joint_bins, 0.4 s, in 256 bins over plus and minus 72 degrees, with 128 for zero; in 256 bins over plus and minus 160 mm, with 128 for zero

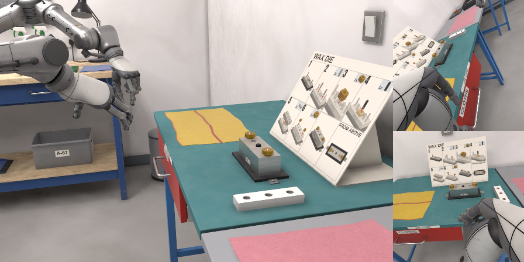R joints 70 86 -64 106 -87 43 -111, 622 -240 1031, 5 64 -76, 96 -24 -14, 104, tips 9 -10 133, 25 112 135, 6 113 135, -11 113 131. L joints 104 62 -105 104 105 -31 4, 690 147 973, 0 0 -100, -60 80 0, 24, tips 14 -23 134, 16 -79 136, 7 -47 80, -11 -44 71. Torso joints 640. Base. Camera 665 -1194 1278, 18 93 -31, 98 -20 -4

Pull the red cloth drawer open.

124 116 122 134 139 96 184 255 128 128 128 128 128 128 128 128 128 128 128 128 128 128 128 128 128 128 128 59 128 128 128 128 128 128 128 128 128 128 128 128 127 128 128 128
